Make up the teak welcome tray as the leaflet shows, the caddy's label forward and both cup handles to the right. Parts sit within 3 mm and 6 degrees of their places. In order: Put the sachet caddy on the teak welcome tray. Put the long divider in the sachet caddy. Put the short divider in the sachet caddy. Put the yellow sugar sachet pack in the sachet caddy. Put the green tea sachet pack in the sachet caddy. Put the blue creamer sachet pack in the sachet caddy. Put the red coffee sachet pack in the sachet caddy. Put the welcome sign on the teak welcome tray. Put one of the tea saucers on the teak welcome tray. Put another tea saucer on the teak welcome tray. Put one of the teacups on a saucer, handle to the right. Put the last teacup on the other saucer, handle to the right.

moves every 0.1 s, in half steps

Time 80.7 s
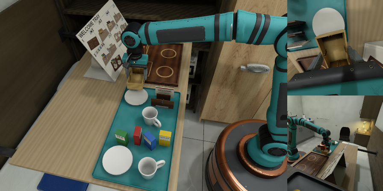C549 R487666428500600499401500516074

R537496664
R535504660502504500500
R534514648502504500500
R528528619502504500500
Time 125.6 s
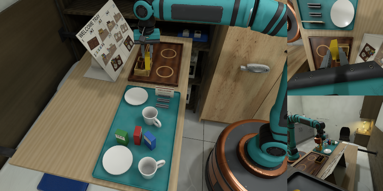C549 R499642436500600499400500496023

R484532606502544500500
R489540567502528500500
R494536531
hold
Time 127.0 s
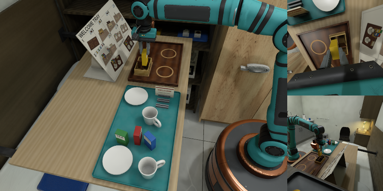C549 R496650453500600500402500520023

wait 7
R502504498
R502514498500500498500
R502528498
R500542498
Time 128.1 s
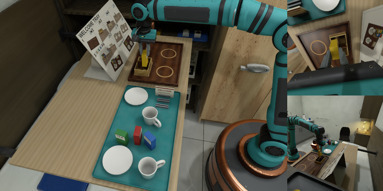C549 R496651453500600500402500520023

R502550498
R502554498
R502548500
R502538500
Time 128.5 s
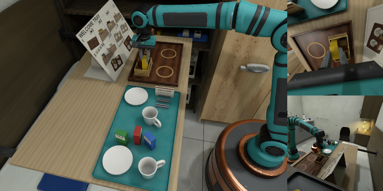C549 R496660453501600500402501520023

R502528500
R502518498
R502510498
hold
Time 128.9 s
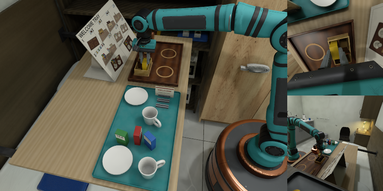C549 R496665453501600500402501520023

hold
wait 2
R502498500502500500510
hold
hold
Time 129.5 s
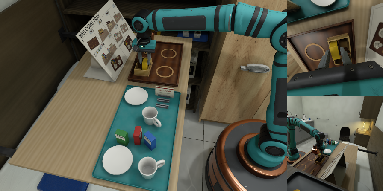C549 R496665453501600500402501520033

hold
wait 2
R502480498
R501462496
R498440480500502502500
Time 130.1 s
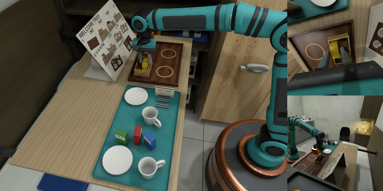C549 R496663453501600501402501520033

R494430460
R483438420500504500500
R477454382500506500526
R470474353500508500500
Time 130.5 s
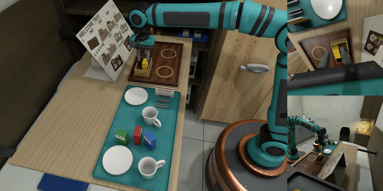C549 R494654443501600501402501522033

R468484341498508500500
R468490339498508500500
R467494337498508500500
R468494337498508501500
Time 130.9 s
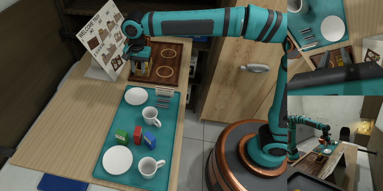C549 R488652417501600501404500527045

R470496336498508501500
R468494337498508501500
R468494336498508501500
R468494336498508501500
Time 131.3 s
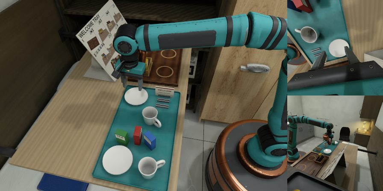C549 R483651391500600501405500531059

R468496338498508501500
R468496338498508501500
R469500339498508501500
R471510349498508501500
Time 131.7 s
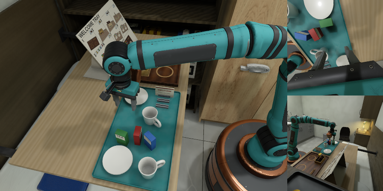C549 R477651364500600501406500535059

R473524367498508501500
R481538407
R489540446
R498532479
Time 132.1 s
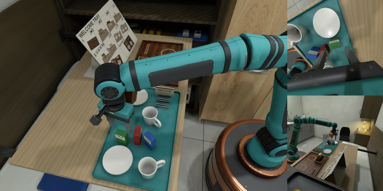C549 R474656347500600500408500538059

R501520493
hold
hold
hold
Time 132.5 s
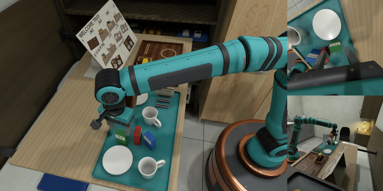C549 R473659346500600500408500538059

hold
hold
hold
R502496506
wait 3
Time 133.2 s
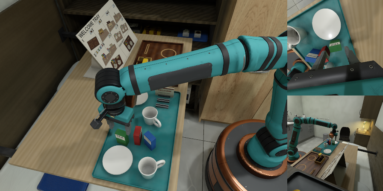C549 R473659346500600500408500538059

hold
R503508503
R502520506
R502534506
R502538506
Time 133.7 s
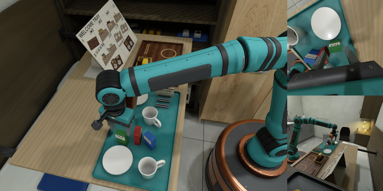C549 R473662347500600500408500538059

R502534504
R503524503
R503512501
hold
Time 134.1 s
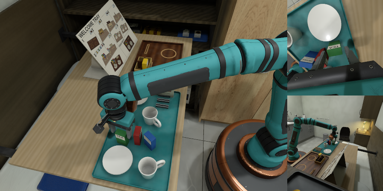C549 R473667347500600500408500538059

R503500501
hold
hold
R503498501500500500497
hold
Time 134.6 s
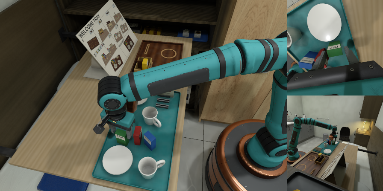C549 R473667347500600500408500538056

hold
R503496501501500502497
hold
R503496501500500500497
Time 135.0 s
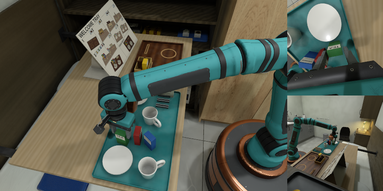C549 R474667347500600500408500538050

hold
R501498502500500500497
hold
R503496501500500500497
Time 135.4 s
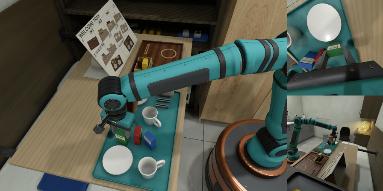C549 R473667347500600500408500538047

hold
R503496501500500500497
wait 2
R503488501
R503472501
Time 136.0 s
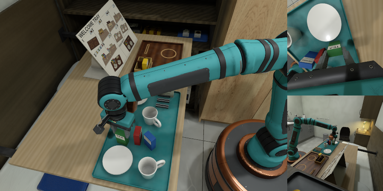C549 R473667347500600500408500538043

R504452516500494500500
R506434541500480500500
R511430580500464500500
R518438615500448500500
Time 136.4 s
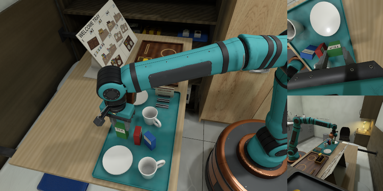C549 R474658352500600500405500530043

R522450642500436500500
R524458655500428500500
R524464660500426500500
R525468661500426500500
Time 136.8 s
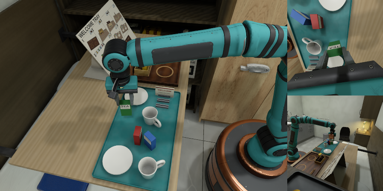C549 R477651376500600500400500493043

R524468660500426502500
R526468661500424502500
R524466661502424501500
R525468661502424501500
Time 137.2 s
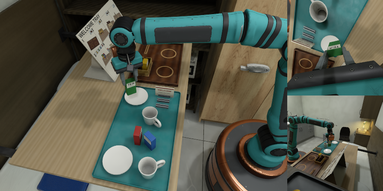C549 R480647398500600499410499457043

R524468661502426501500
R525470661502426501500
R525474661501424498500
R524480662501424499500
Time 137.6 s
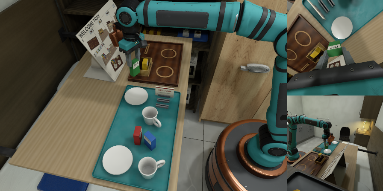C549 R484642424500600499435499424043

R522498654502428499500
R521522639501434502500
R519540606501448502500
R513550565
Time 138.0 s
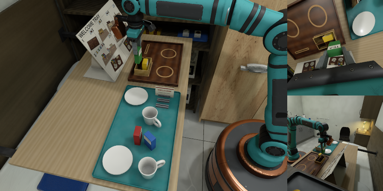C549 R488644451500600499473499404043

R506542529502484499500
R504526509
hold
hold
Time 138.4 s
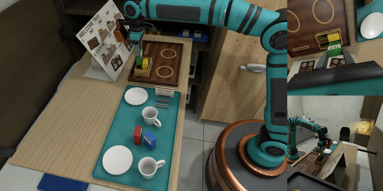C549 R488650455500600500480500402043

hold
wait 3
R501496496
R501496494
hold
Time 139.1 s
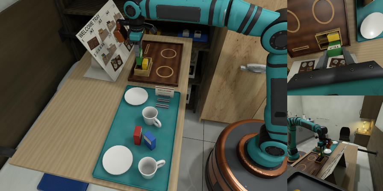C549 R488650455500600500480500402043

hold
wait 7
R498504500
R496512501
R496528501
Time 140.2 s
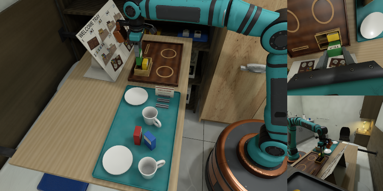C549 R488650455500600500480500402043

R498540498
R500550498
R502554498
R502548498
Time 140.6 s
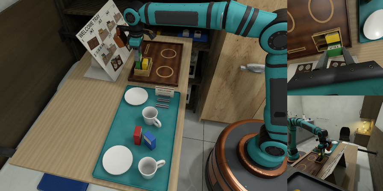C549 R487658455500600500480500402043

R502540498
R502528498
R502522500
hold
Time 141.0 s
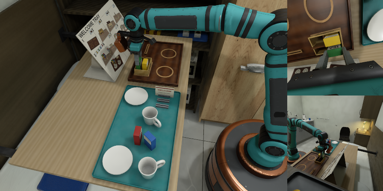C549 R487664455500600500480500402043

hold
hold
hold
R502498498500500500510
hold
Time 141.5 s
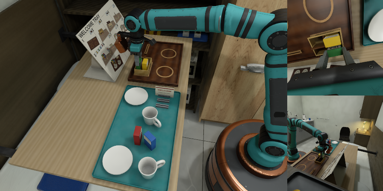C549 R487665455500600500480500402046

hold
hold
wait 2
R502482500
R502464498
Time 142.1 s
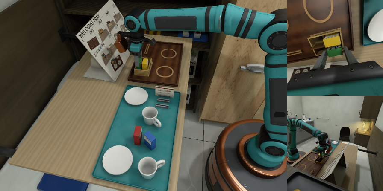C549 R487665455500600500480500402053

R503444487500502502500
R504432469500506502500
R510438430500512500500
R513452393500518500500
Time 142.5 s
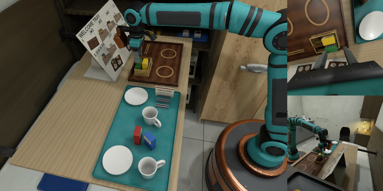C549 R488655449500600500476500403053

R517470364500522500500
R520482350500524500486
R521490346500524500500
R522492345500524500500
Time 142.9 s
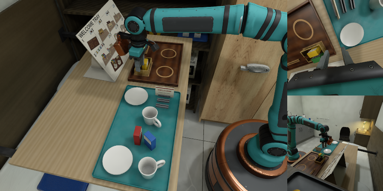C549 R491652428500600501465500406039

R521494345500524500500
R521494346498526501500
R522496345498526501500
R521494346498526501500
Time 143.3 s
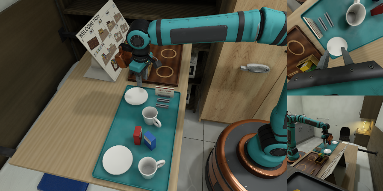C549 R494652403500600501452500412039

R523494346499524498500
R521492345499524498500
R522494346497526499500
R520496347498526501500
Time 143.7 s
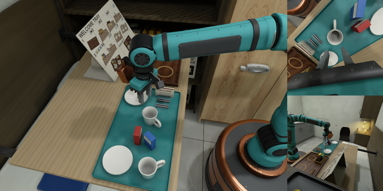C549 R497651375500600501438501421039

R520496347498526501500
R521500349498524501500
R519512358497522500500
R517524377499520499500
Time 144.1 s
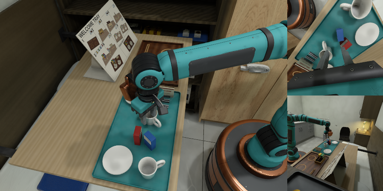C549 R500652351500600501428500430039

R513536417499514499500
R507540455
R505530483
R504518496
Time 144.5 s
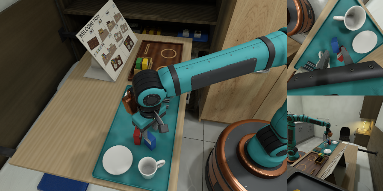C549 R501658342500600501425501434039

hold
hold
R501498501
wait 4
R503498505
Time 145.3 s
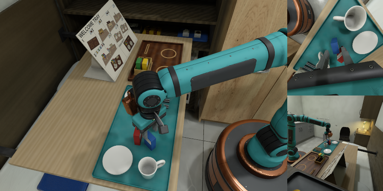C549 R501659342500600500425500434039

hold
hold
hold
hold
R501508501
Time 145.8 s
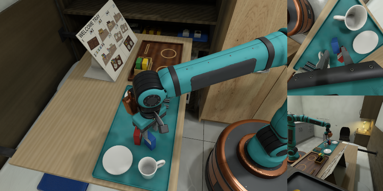C549 R501659343500600500425500434039

R501520501499502501500
R501532501
R501538501
R502534501
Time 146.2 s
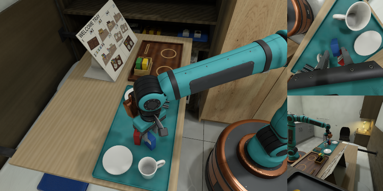C549 R501664343500600500425500434039

R502524501
hold
R502504501
R502500501
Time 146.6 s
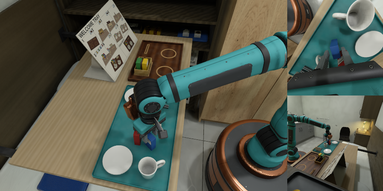C549 R501667343500600500425500434039

hold
hold
hold
R502496501500500500497
hold
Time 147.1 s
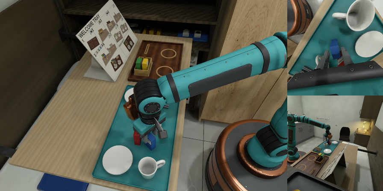C549 R501667343500600500425500434036

R502498501500500500497
hold
R503498503500500500497
hold
